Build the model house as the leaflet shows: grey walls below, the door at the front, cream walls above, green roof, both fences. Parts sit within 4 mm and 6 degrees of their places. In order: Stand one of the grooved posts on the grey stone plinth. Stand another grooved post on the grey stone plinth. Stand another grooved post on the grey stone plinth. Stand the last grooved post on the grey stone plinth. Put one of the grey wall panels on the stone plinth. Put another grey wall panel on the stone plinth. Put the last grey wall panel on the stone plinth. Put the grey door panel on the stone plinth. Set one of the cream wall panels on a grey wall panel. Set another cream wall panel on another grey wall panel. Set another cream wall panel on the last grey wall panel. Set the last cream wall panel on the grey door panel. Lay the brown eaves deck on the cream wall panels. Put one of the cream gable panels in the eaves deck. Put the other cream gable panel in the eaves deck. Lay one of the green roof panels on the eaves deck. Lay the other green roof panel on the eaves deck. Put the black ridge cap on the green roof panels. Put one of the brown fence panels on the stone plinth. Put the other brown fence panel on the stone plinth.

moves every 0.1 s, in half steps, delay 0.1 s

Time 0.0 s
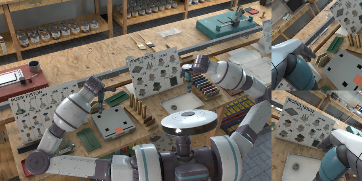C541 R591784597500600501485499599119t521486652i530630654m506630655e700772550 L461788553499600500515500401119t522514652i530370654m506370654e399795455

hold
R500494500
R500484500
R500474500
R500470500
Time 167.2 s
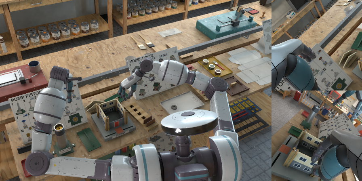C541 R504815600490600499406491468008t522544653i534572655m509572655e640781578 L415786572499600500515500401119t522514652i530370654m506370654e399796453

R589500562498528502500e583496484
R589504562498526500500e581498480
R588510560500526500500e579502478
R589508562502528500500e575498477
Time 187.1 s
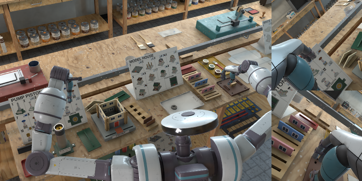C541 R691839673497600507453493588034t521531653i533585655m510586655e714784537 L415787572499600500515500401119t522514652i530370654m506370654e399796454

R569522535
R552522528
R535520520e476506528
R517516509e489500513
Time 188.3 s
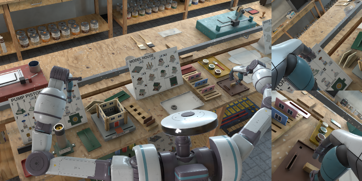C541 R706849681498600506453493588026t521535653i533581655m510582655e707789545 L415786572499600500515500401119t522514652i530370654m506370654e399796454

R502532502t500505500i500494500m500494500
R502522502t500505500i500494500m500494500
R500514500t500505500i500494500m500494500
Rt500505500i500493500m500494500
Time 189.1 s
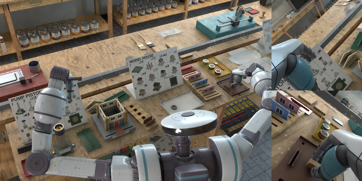C541 R706854681498600506453493588011t521541653i534572655m509573654e707792546 L415786572499600500515500401119t522514652i530370654m506370654e399796454

Rt502523493i498489496m499491496
Rt502521493
hold
Ri498489496m500491496
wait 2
R500494500
R500490500
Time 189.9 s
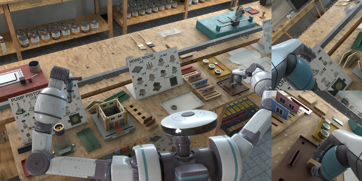C541 R706854681498600506453493588009t521543653i534571655m509572654e707792546 L415786572499600500515500401119t522514652i530370654m506370654e399796454

R500482500
R498476498
R494462496
R487450493
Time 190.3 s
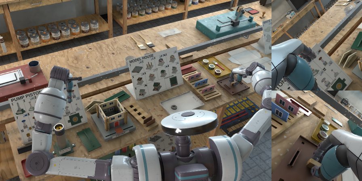C541 R706850681498600506453493588009t521543653i534571655m509572654e707790545 L415787572499600500515500401119t522514652i530370654m506370654e399796454

R471438484e519462481
R454436473
R431438463
R417448454
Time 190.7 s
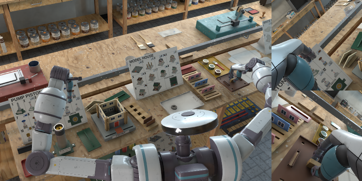C541 R698838677498600507453493588009t521543653i534571655m509572654e713782538 L416786572499600500515500401119t522514652i530370654m506370654e399796454

R406456448
R402464447e526476464
R402472447e520476469
R400476447e514482477
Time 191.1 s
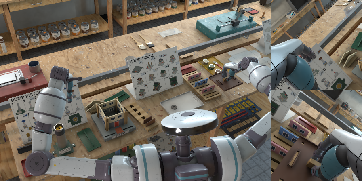C541 R678829666499600507453493588009t521543653i534571655m509572654e719777530 L416786572499600500515500401119t522514652i530370654m506370654e399796454

R400482445e513488479
R400482445e507488487
R400484445e503486492
R400488445
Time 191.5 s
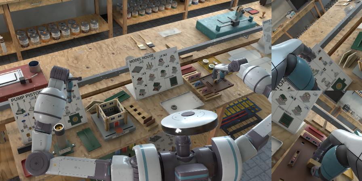C541 R657825655498600507453493588009t521543653i534571655m509572654e721775527 L416787572499600500515500401119t522514652i530370654m506370654e399796454

R398486447
R400490447
R398488447e487480513
R398490449498500500500e483476517
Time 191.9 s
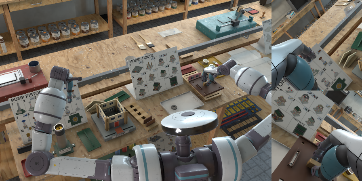C541 R636823644498600507453493588009t521543653i534571655m509572654e720772528 L415787572499600500515500401119t522514652i530370654m506370654e399796454

R396488449e478476524
R396490449e474478528
R396488451e468476532
R396488453e464474535
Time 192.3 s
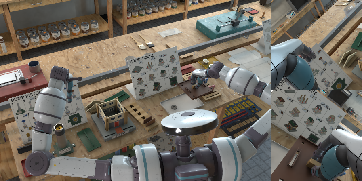C541 R613821633498600507453493588009t521543653i534571655m509572654e714767533 L415786572499600500515500401119t522514652i530370654m506370654e399795454

R396490453e460472537
R397490455e457472539
R395488455e449472544
R395488455e443468544
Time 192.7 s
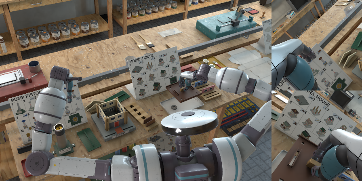C541 R591818624498600507453493588009t521543653i534571655m509572654e704761542 L415786572499600500515500401119t522514652i530370654m506370654e399796454

R395488457e437466544
R395490457e431466545
R393488459e425466545
R393488459e419470546
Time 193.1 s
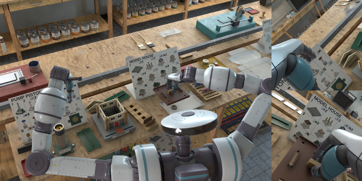C541 R566816614498600507453493588009t521543653i534571655m509572654e690754552 L415786572499600500515500401119t522514652i530370654m506370654e399796454

R393488459e415468542
R393490461500500502500e410468538
R393490463e406472537
R393488463e404474533
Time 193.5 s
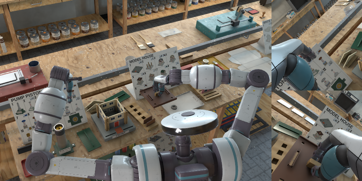C541 R546814607497600507453493588009t521543653i534571655m509572654e671747560 L415787572499600500515500401119t522514652i530370654m506370654e399796454

R391488463e398474529
R391488463e394476525
R391490463e393480521
R393492463e391486518
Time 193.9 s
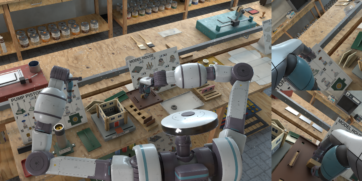C541 R522812599497600507454493588009t521543653i534571655m509572654e648742566 L415786572499600500515500401119t522514652i530370654m506370654e399796454

R391492463e391486512
R391492465502500500500e388484506
R391492465e388488502
R393494463e392492498
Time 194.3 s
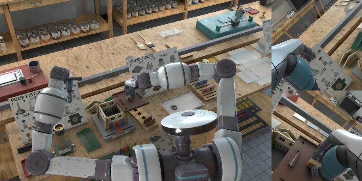C541 R499810592498600507454492588009t521543653i534571655m509572654e625739568 L415786572499600500515500401119t522514652i530370654m506370654e399796454

R403500467e403498495
R418504472e415502494
R436508480e433506495
R453512485e452506495
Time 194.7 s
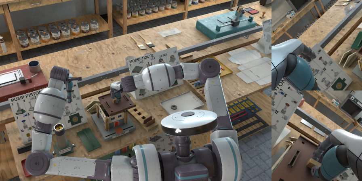C541 R479811585498600507454492588009t521543653i534571655m509572654e606740566 L415787572499600500515500401119t522514652i530370654m506370654e399796454

R475516492500502502500
R494512496
R502506500i498488495m499492497
hold
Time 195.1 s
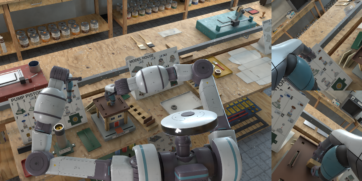C541 R475813584497600508454492589009t521543653i534571655m509572654e603741566 L415787572499600500515500401119t522514652i530370654m506370654e399796454

R500500500
hold
R500500500
R502504498502502498500
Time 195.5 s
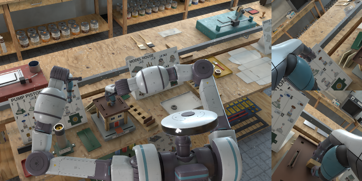C541 R475814584497600508454492589009t521543653i534571654m509573654e603741567 L415787572499600500515500401119t522514652i530370654m506370654e399796454

R502510496502506496500
R500510496502506496500
R498508496502504498500
hold
